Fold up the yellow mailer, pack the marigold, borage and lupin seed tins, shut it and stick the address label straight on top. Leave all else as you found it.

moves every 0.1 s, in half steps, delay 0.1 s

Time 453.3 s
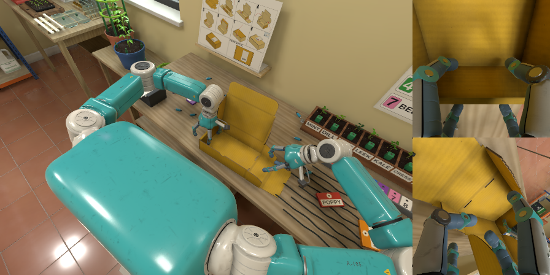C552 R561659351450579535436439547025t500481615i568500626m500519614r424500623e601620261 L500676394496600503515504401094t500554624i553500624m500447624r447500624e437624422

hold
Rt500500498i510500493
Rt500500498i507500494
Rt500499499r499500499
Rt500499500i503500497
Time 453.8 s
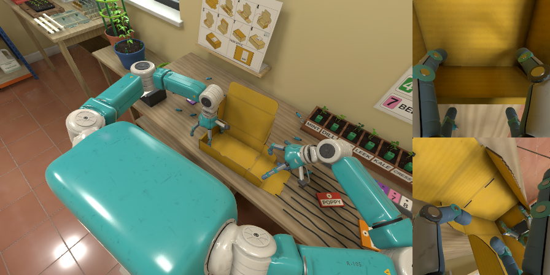C552 R561659351450579535436439547038t500474611i594500611m500526611r404500609e601620261 L500676394496600503515504401118t500566623i566500623m500435624r435500623e437624422

hold
Ri503500497
Ri503500497
hold
L500498498
L504498496
L506500494
R500500498 L510500492
R502504496502500502500 L510500490
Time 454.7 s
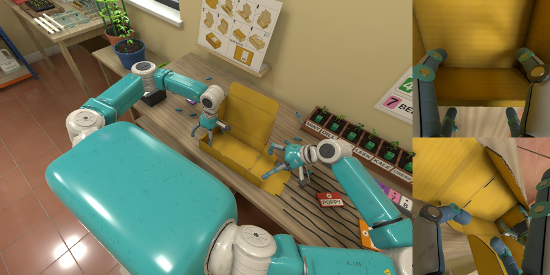C552 R561659351450579535436439547039t500474611i593500611m500526611r404500608e601620261 L501677393496600503515504401118t500566623i566500623m500434624r435500623e438625422

R506508492e498494490 L510500490
R508512492502502502500e499496486 L512500493
R508512492 L512500493
R508514490502500502500 L510500490500502500500
R508512490504500502500 L510500492
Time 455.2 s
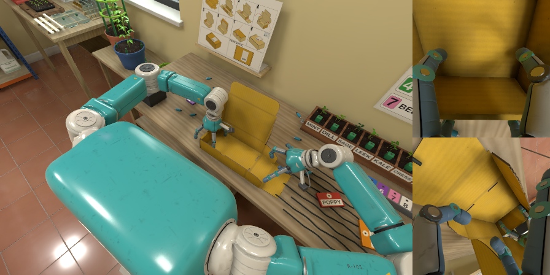C552 R563663349449578537438437546039t500474611i593500611m500526611r404500608e600620258 L505677391495600503515504401118t500566623i566500623m500434624r435500623e442625420

R506514490504500502500 L508502492
R508514492502500502500 L506506494
R508514492502502502500 L502508496
R508512492502502502500 L500508496
R506512490502500502500 L502508496
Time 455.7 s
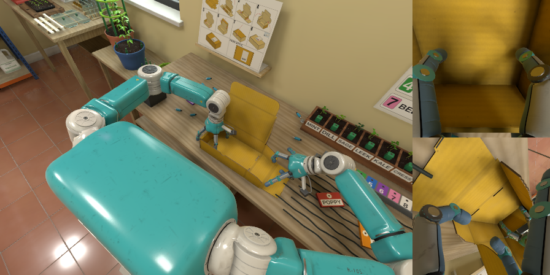C552 R565667347447575539440434545039t500474611i593500611m500526611r404500608e600622255 L507679390495600503515504401118t500566623i566500623m500434624r435500623e444626419

R506510492502500502500 L502510498
R504506496 L500512498
L500514498
L500514498
R500498498 L498514498
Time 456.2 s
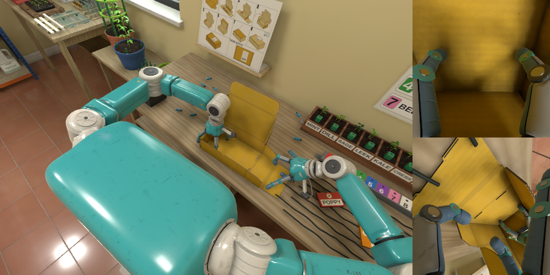C552 R567669347446574540440433544039t500474611i593500611m500526611r404500608e600623253 L507683390496600503515504401118t500566623i565500623m500434624r435500623e445628419

L498516498i501500500
hold
hold
Li502500501
hold
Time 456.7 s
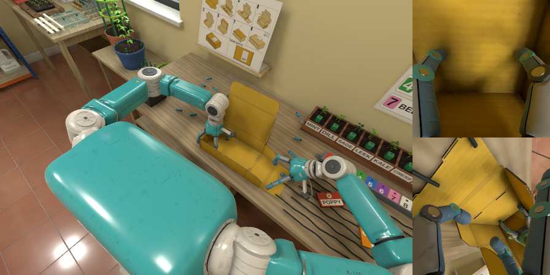C552 R567669346446574540440433544039t500474611i593500611m500526611r404500608e600623253 L507683390498600502515502401119t500566623i565500623m500434624r435500623e443629419

hold
R502498500 Li502500500
hold
Lt500499500i503500500
Li503500500
Li503500499
R500504502502500502500
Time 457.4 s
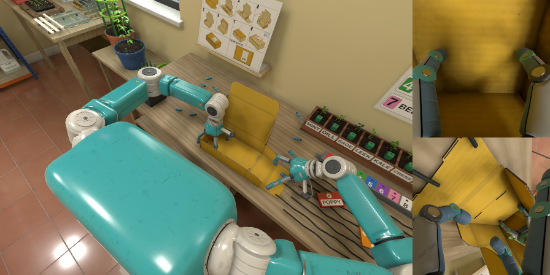C552 R567669346446574540440433544039t500474611i593500611m500526611r404500608e600623253 L507683390499600503515503401118t500566623i565500624m500434624r435500623e443629419

R494514504504502504500 Li504500499
R486524507504502504500 Li504500499
R475526517504502504500
R473522521504502504500
R475514517
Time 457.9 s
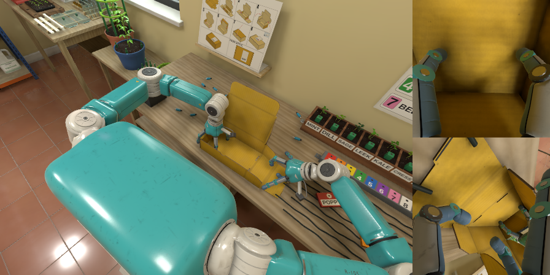C552 R564674348445572543443430543039t500474611i593500611m500526611r404500608e600627254 L507683390499600502515502401118t500566623i566500623m500434624r435500623e443629419

R483504511
hold
R500498502i505500495
hold
Ri505500495
Ri498500502r509500507
